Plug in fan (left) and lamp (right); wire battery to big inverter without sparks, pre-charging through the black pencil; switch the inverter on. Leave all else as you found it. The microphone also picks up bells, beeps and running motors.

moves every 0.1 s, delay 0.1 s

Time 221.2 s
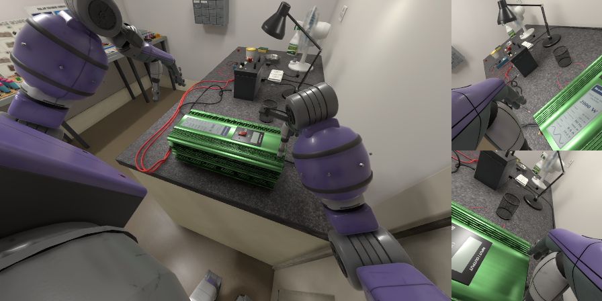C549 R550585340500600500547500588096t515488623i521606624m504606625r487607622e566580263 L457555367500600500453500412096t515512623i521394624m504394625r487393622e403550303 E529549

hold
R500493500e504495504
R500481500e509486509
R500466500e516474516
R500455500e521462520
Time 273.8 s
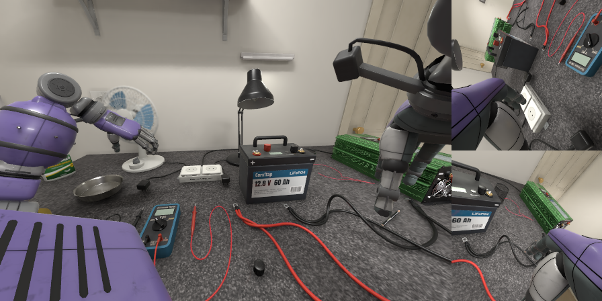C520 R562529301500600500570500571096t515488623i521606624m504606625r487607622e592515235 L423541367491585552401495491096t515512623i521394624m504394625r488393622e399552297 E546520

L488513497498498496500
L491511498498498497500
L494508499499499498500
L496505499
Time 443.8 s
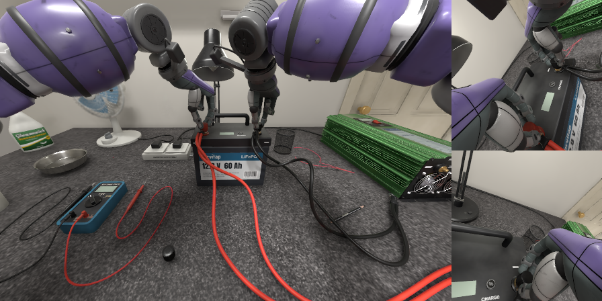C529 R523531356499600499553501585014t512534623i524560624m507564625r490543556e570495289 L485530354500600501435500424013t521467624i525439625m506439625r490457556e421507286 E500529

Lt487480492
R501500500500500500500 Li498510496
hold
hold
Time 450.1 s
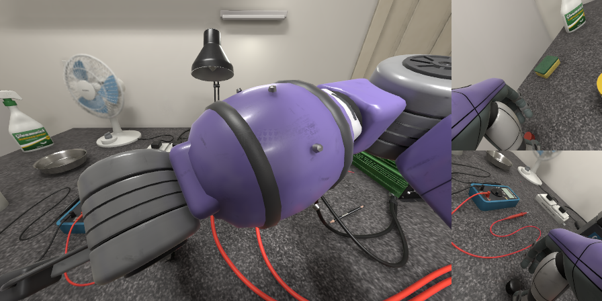C529 R473569293501600500457500590036t515521625i524572625m506573625r490540566e553506296 L311551278500600502588500452036t515478625i524428625m506428625r490460567e377533213 E500529

L464526491499492501500
L475534496500496501500
L485533500
R500500500 L491525501
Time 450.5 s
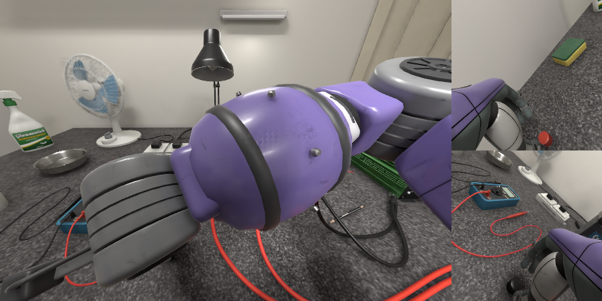C529 R473569293501600500457500590036t515521625i524572625m506573625r490540566e553507297 L297564274501600500592499462036t515478625i524428625m506428625r490460567e377531220 E500529

L496514501500500501500
hold
hold
hold
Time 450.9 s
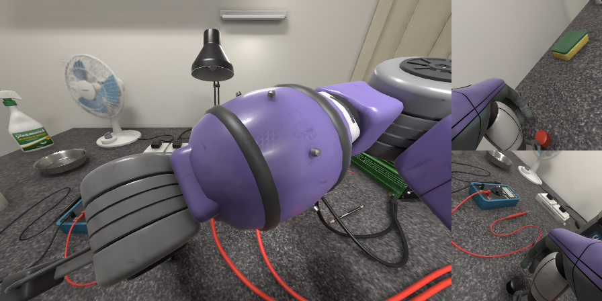C529 R473569293501600500457500590036t515521625i524572625m506573625r490540566e553507297 L296568274500600500592500462036t515478625i524428625m506428625r490460567e377531220 E500529

hold
hold
L500501501
hold
L500500501
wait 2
R500506500500499501500t500502499i500499500m500498500 L503509501t500499500i500502500m500501500
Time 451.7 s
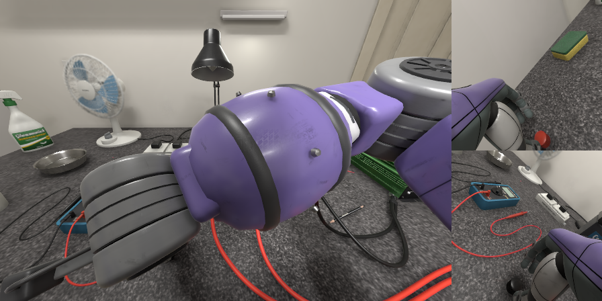C529 R473569293501600500457500590036t515521625i524572625m506573625r490540566e553507297 L296568275500600500592500462036t515478625i524428625m506428625r490460567e377531221 E500529

R499512500t500506499r500500499 L505517501t500495499i500501500r500500499
R499517500t500501500 L504520501t500499500i500501500
R500517500t500504500i500499500m500499500 L502517500500499500500t500498500i500502500m500502500
R500514500t501513497i499494499m500494498r500501498 L500514500t500497500i500501500m500501500
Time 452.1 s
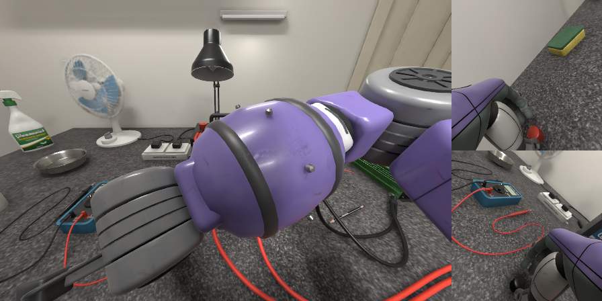C529 R472573293500600500457500590031t515525624i524571625m506571625r490540566e553510298 L297573275500600500592500462032t515476624i524429625m506429625r490460566e377532218 E500529

R500509500t500501500i500497500m500498500r500500501 L500509500t501487497i499506499m500506498r500500498
R500505500t500507498i500496499m500496499r500500499 L500505500t500499500i500501500m500501500r500500501
Rt499493502i500501501m500501502r500500501 Lt500491498i500505499m500505499r500500499
Ri500501501m500501501 Lt499506502i501499501m500499502r500500501
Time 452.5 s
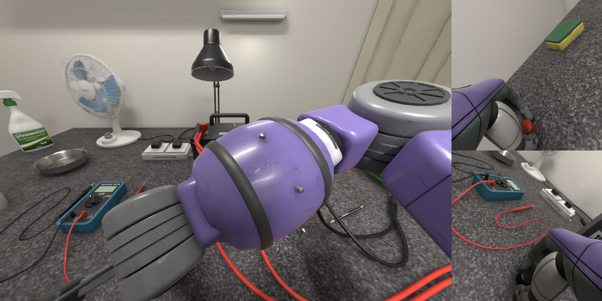C529 R472578293500600500457500590022t515530623i524567625m506567624r490540565e552513298 L297578275500600500593500463021t516469623i523433625m506433624r490460565e377533218 E500529

Rt500497501i500501501m500499501 L500500500t499502501i500500501m500500501
Rt500505500i500496500m500495500 Lt499505501i500503501m500498501
Ri500495500 Lt500502500i500505500
Ri500495500m500495500 Li500506500
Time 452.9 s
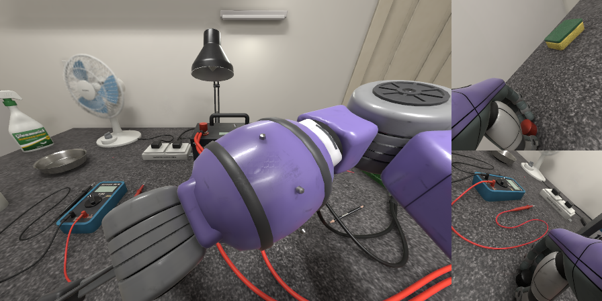C529 R472578293500600500457500590021t515530624i523566625m506565625r490541566e552513298 L297578275500600500593500463024t515472624i524435626m506432625r490460566e377533218 E500529

Rt500499500i500495500m500499500 Li500506500
Rt500505499i500497499m500497499 Li500506500
Rt502518494i499493497m500492496r500500498 Li500506500
Rt503528489i498489496m500488494r500500497 Li500506500
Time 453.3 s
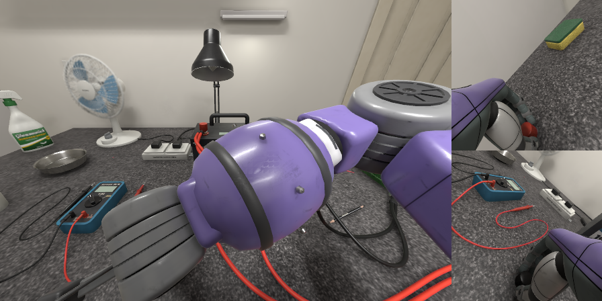C529 R472578293500600500457500590018t515529625i524562626m506563626r490541566e552513298 L297578275500600500593500463022t515473624i524441626m506431626r490460566e377533218 E500529

Rt503526490 Lt501494499i499503499m500503499
Ri498488496m499488495r500500497 Lt501485496i498505497m500507497r500499498
Rt503525490i498487495m499487494r500500497 Lt502484496i498505497r500500497
Ri498486495 Li498509497m500505499r500500497
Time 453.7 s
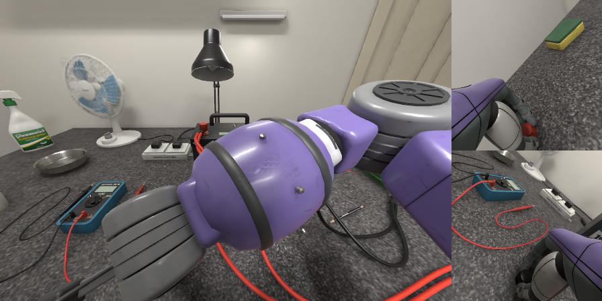C529 R472578293500600500457500590015t515533624i524563625m506562625r490541562e552513298 L297578275500600500593500463017t515471624i524443626m506435624r490460565e377533218 E500529

Rt503526489r500501497 Lt502487496i499510496m500506498r500500497
Rt503527489m499487494 Lt502484495i498511496m500508498r500500497
Rm499486494r500501497 Lt502482494m500508497r500500497
Rt503528488i497486495 Li498510496m500509497r500499497
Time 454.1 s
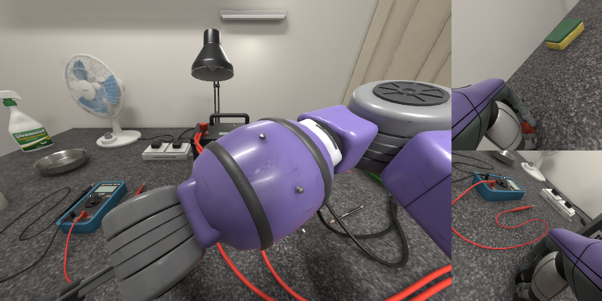C529 R472578293500600500457500590014t515533624i524562625m506562625r490542558e552513298 L297578275500600500593500463012t514468623i524446625m506436624r490460561e377533218 E500529

Rr500501498 Lt503482494r500499497
Lt502486496i498507497m500507497
Lt501495499i499501500m500503499r500501501
Lt500501500i499498501m500499500r500501502
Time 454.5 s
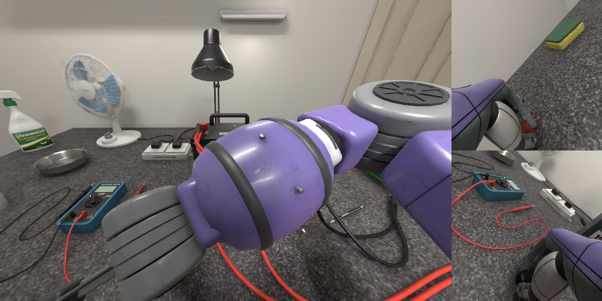C529 R472578293500600500457500590014t515533624i523563625m505562625r490543556e552513298 L297578275500600500593500463011t514468623i524447624m506436624r490459557e377533218 E500529

Lt500501500i500498500m500499500
Lt500502500i500497500m500498500
Lt500502500i500497500m500498500
Lt500506500i500492500m500494500r500500501
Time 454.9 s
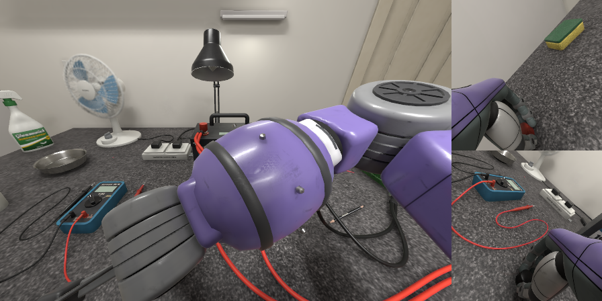C529 R472578293500600500457500590014t515533624i523563625m505562625r490543556e552513298 L297578275500600500593500463016t514470624i524444625m506434624r490460559e377533218 E500529

Lt501507500i500487500r500500504
Li500488500r500500505
Lt501502501m500500501r500500504
Lt500501501r500500503
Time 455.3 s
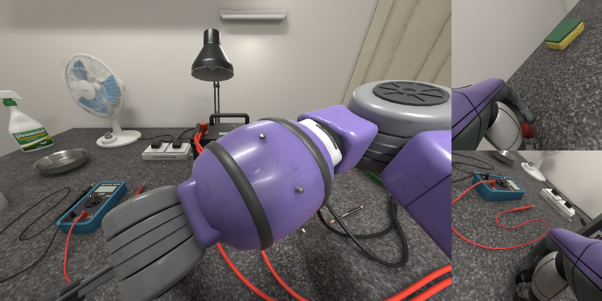C529 R472578293500600500457500590014t515533624i523563625m505562625r490543556e552513298 L297578275500600500593500463031t515476624i523432625m506428625r490460563e377533218 E500529

L500500499
L499500498
L499500497
L499500497
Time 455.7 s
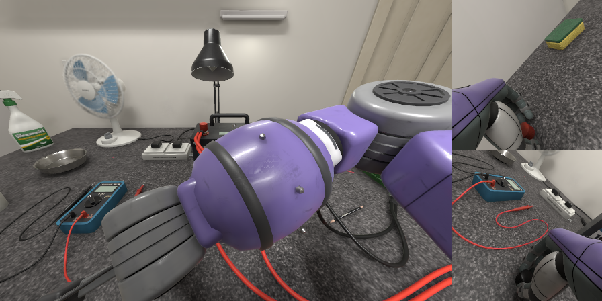C529 R472578293500600500457500590014t515533624i523563625m505562625r490543556e552513298 L297578275500600500593500463033t515477625i523430625m506429625r490460566e377533217 E500529

L499500498
hold
L500500500500501500500
hold
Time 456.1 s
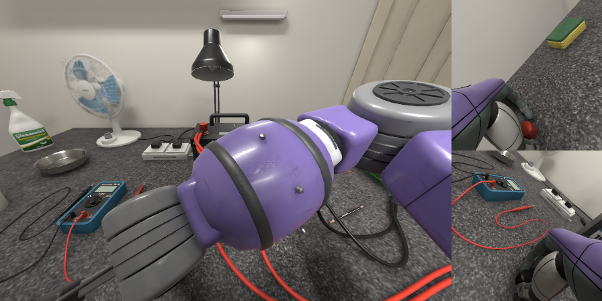C529 R472578293500600500457500590014t515533624i523563625m505562625r490543556e552513298 L297578274500600500593500463033t515477625i523430625m506429625r490460566e377533217 E500529

hold
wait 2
Rt502528489i498485495 L499500499500499500500t500494500i500504500m500505500
hold
L499500499t500494500i500504501m500506500
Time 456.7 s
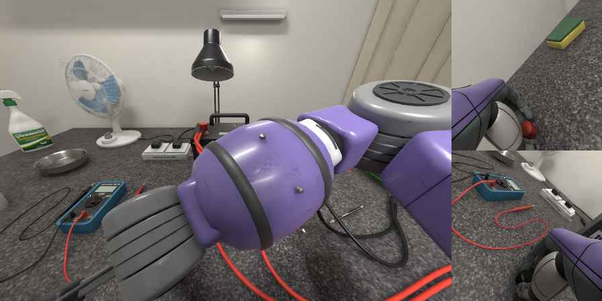C529 R472578293500600500457500590014t515533624i523563625m505562625r490543556e552513298 L296578274500600500593500462031t515476625i523430625m506430626r490460566e377533217 E500529

Lt500495500i500504500m500506500
Lt500495500i500505500m500506500
Lt500498500i500506500m500503500
Lt500500499i500505500m500500499
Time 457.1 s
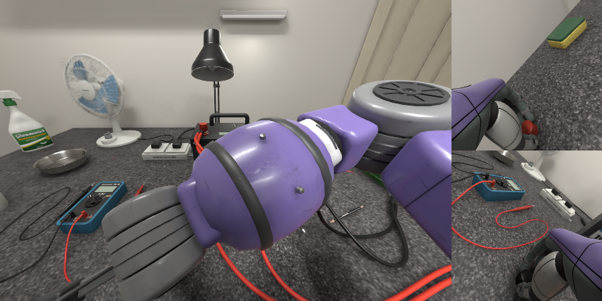C529 R472578293500600500457500590014t515533624i524563625m505562625r490543556e552513298 L296578273500600500593500463018t515470625i523436625m506437626r490460566e377533217 E500529

Lt500496499i500501500m500503499
Lt501484496i499504498m500508497r500500499
Lt503473491i498510496m499513495r500500497
Lt504467486i498515494m499516492
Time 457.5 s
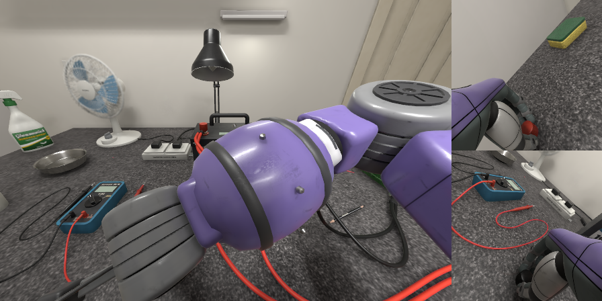C529 R472578293500600500457500590014t515533624i524563625m505562625r490543556e552513298 L296578273500600500593500463016t515470625i524438626m507438626r490460566e377533217 E500529

L500501499r500500497
Lm499517492r500500497
Lt503470487
Lr500500497
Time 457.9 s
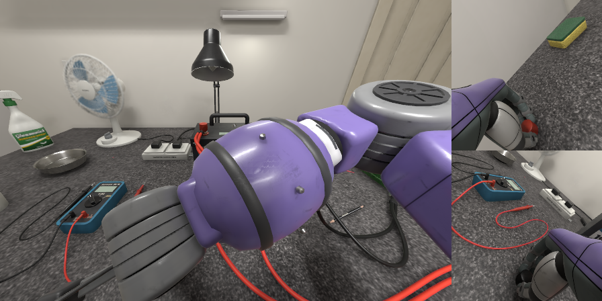C529 R472578293500600500457500590014t515533624i524563625m505562625r490543556e552513298 L296578273500600500593500463014t516467624i525439625m506438626r490460562e377533217 E500529

hold
R500495500 L501493500r500499497
R500486500 L503482500
R500475500 L508468501500501500500
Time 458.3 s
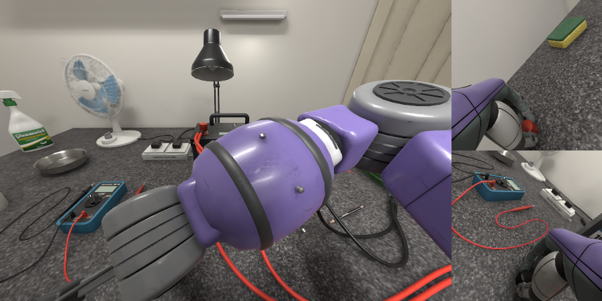C529 R472577293500600500457500590014t515533624i524563625m505562625r490543556e553512298 L296577273500600500593500463014t516467624i525439625m506438625r490459558e377533217 E500529

R500467500 L514456502500502500500r500499499
R500462500e508478493 L523454505500505500500
R501459500e506477491 L534460509501510500500
R501458500e506479491 L542470512501514500500t502470487i496515494r500499499
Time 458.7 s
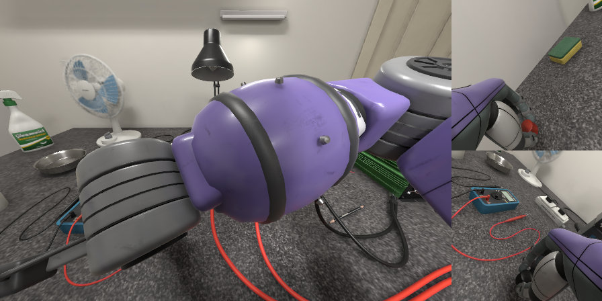C529 R472564293500600500457500590014t515533624i524563625m505562625r490543556e555505296 L302561274500600500591500459014t516467624i525439625m506438625r490458557e377532214 E500529

R501457500e505479490 L547476515502517500500
R503457502e508481490 L549480517502518500500
R506458504e511484491 L550481517502518500500
R511460507e515487491 L551480517501519500500
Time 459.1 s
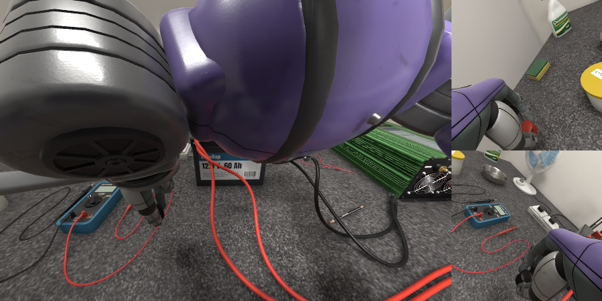C529 R473546294500600500457500590014t515533624i524563625m505562625r490543556e558497292 L321549281499600503580503440014t516467624i523439625m505439625r490457556e378533207 E500529

R517464511e520489491 L551480516501519500500
R523468514 L551481517502519500500
R527472516 L550481517502519500500e499501504
R531477517 L550481517502519500500e498501510
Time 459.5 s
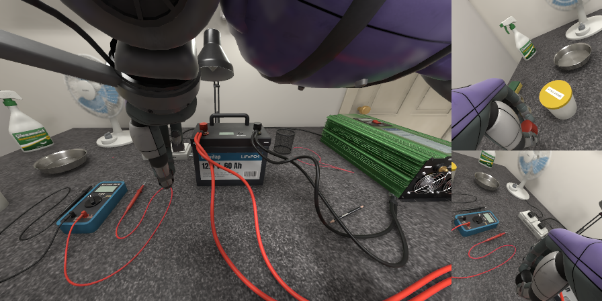C529 R480530298500600500457500590014t515533624i524563625m505562625r490543556e565492288 L342541288498600505561505421014t516467624i523438625m505439625r490457556e378533206 E500529

R533482518501500500500 L549482518502519500500
R536486519502501500500 L547484518502519500500
R538490519503501500500 L544486517501519501500
R538493518504501500500 L540489516501519502500
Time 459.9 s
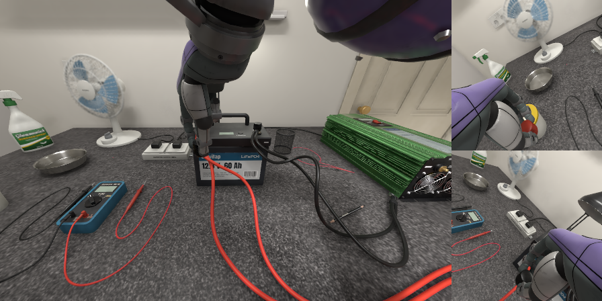C529 R494522306500600501457499590014t515533624i524563625m505562625r490543556e578494285 L362533295499600508537508408014t516467624i523438625m505439625r490457556e378532210 E500529

R538497518504502500500e533510487 L538491516502519502500t501470487m500516493
R538499517504502500500 L536491516502518502500
R539500517505502500500t502528488i497484494 L535491516502518502500
R538500517504502500500 L535492516502518502500
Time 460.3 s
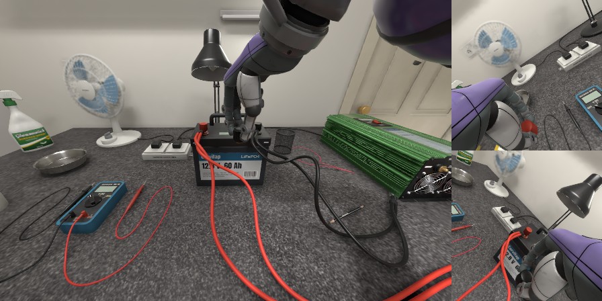C529 R510520314499600507459493591014t515533624i524563625m505562625r490543556e592499281 L379529303498599511510511401014t515467624i523438625m506438626r490457556e377530216 E500529

R537500517504502500500 L536492516502519502500
R534500515504501500500 L536491516502519503500
R530500513504501499500 L534491516502518503500
R525500511503501500500e515507487 L534492515502518502500
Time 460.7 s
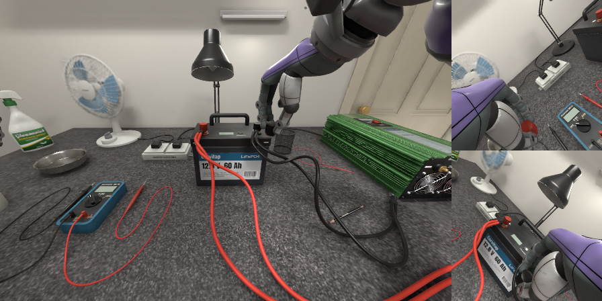C529 R525520322499599513461487591014t514533624i523563625m505562625r490543556e603505275 L394525310497599514482514402014t515467624i523438625m506438626r490457556e377527224 E500529

R521500510502501500500 L535492516502518502500
R515500507502501500500 L535492516502518502500e505491523
L535492516502519503500e506489523
L533492515501517503500
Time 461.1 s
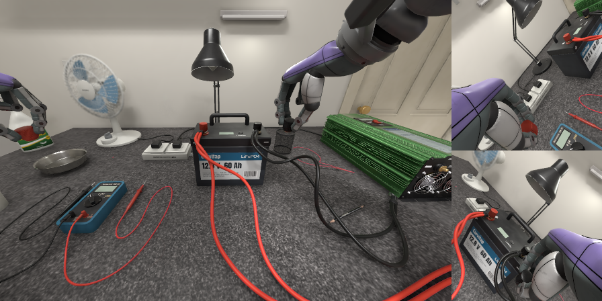C529 R535520326499599517462484591014t514533624i523563625m505562625r490543556e609508270 L410521318498598518454515413014t515467624i523438625m506438626r490457556e379523237 E500529

L531492514501516502500
L526494511501514501500
L521495509502511501500
L512497506501506501500
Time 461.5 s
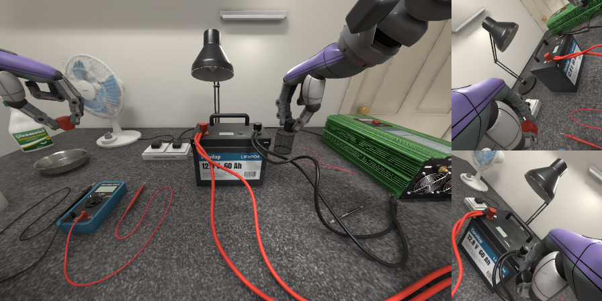C529 R535520326499599517462484591014t514533624i523563625m505562625r490543556e609508270 L422519323499598519436514424014t515467624i523438625m506438626r490457556e382520245 E500529

L505498502
L501499500500501500500t500470487
hold
hold
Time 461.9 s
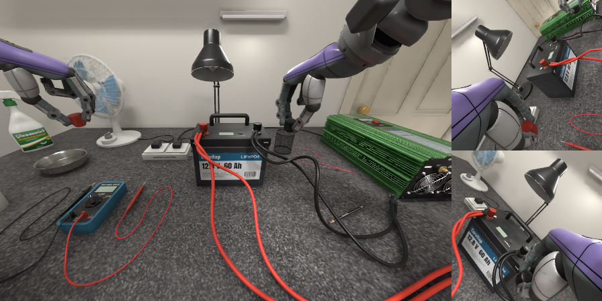C529 R535520326499599517462484591014t514533624i523563625m505562625r490543556e609508271 L425518325499598520432514428014t515467624i523439625m506438626r490457556e383520248 E500529

hold
B500498499
B499495497
Lt503471488m499518492 B499491496
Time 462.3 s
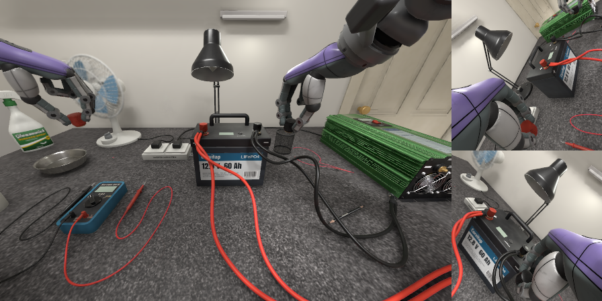C529 R535520326499599517462484591014t514533624i523563625m505562625r490543556e609508271 L425518325499598520432514428014t513467624i523439625m506438626r490457556e383520248 E500529

B499488495
L501500500 B499486494
B499484493
B498482492
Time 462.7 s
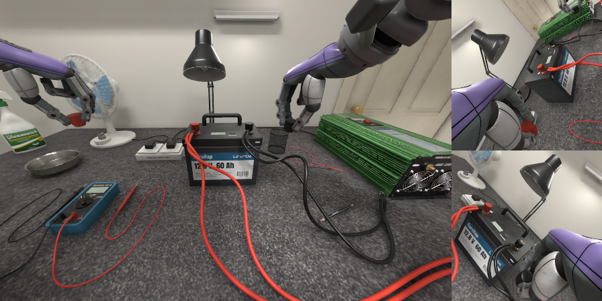C529 R535520326499599517462484591014t514533624i523563625m505562625r490543556e609508271 L425518325499598520432514428014t513467624i523439625m506438626r490457556e383520248 E500529

B498479491
B498477490
B498474489
B497472488
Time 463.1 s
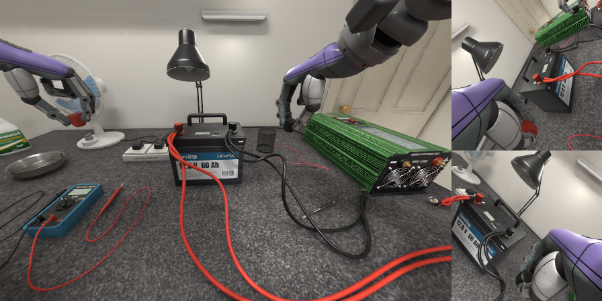C529 R535520326499599517462484591014t514533624i523563625m505562625r490543556e609508271 L425518325499598520432514428014t513467624i523439625m506438626r490457556e383520248 E500529

B497470486
B497468485
B497467485
Lt504471488m500518491 B496466485
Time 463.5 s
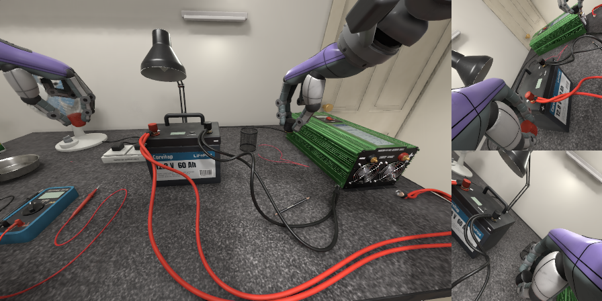C529 R535520326499599517462484591014t514533624i523563625m505562625r490543556e608508271 L425518325499598520432514428014t513467624i523439625m506438626r490457556e383520248 E500529

B496465484
B496462484
B496461483
B496460482
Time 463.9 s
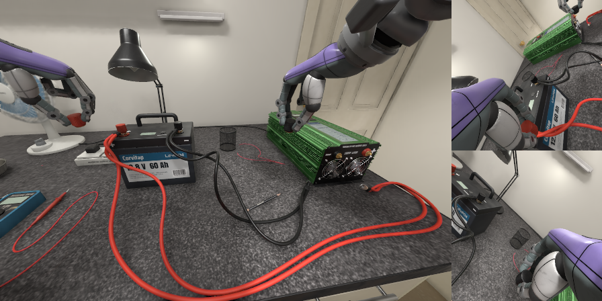C529 R535520326499599517462484591014t514533624i523563625m505562625r490543556e609508271 L425518325499598520432514428014t514468624i523439625m508438626r490457556e383520248 E500529

B496461482
B496460482
Lt504470487i498515494 B496459482
B496459482
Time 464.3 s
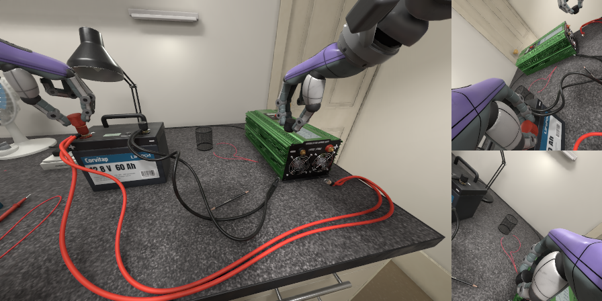C529 R535520326499599517462484591014t514533624i523563625m505562625r490543556e609508271 L425518325499598520432514428014t514468624i523439625m508438626r490457556e383520248 E500529

B496459482
B495459482
B496461483
B496462483
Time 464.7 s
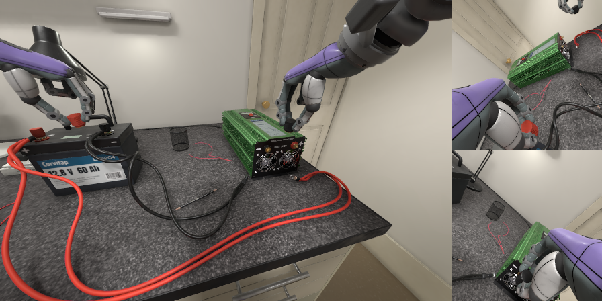C529 R535520326499599517462484591014t514533624i523563625m505562625r490543556e608508270 L425518325499598520432514428014t514468624i524439625m509438626r490457556e383520247 E500529

Lt505469487m497518491 B496462483
B496463483
B496464484
B497466485
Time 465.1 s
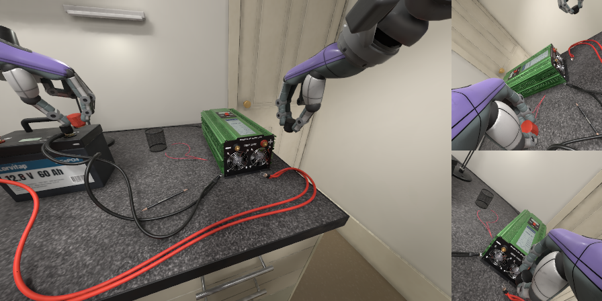C529 R535520326499599517462484591014t514533624i523563625m505562625r490543556e608508271 L425518325499598520432514428014t515468624i524439625m508438626r490457556e383520248 E500529

B497467486
B497468486
B497470487
B497473488
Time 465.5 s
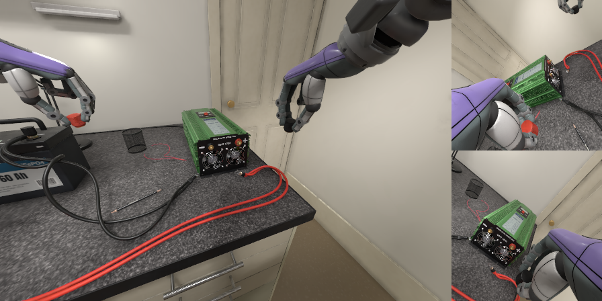C529 R535520326499599517462484591014t514533624i523563625m505562625r490543556e609508270 L425518325499598520432514428014t515468624i524439625m508438626r490457556e383520247 E500529

B497475489
B498477489
B498480491
B498481492
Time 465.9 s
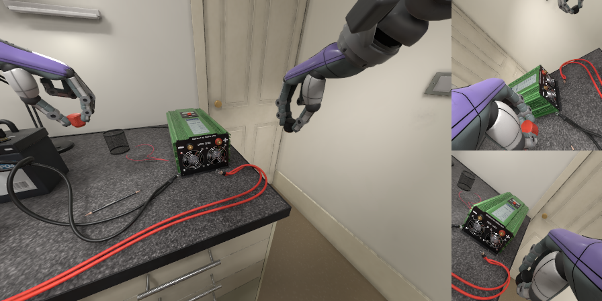C529 R535520326499598517462484591014t514533624i523563625m505562625r490543556e608508271 L425518325499598520432514428014t515468624i524439625m508438626r490457556e383520248 E500529

B499484493
B499487494
B499489495
B499492496
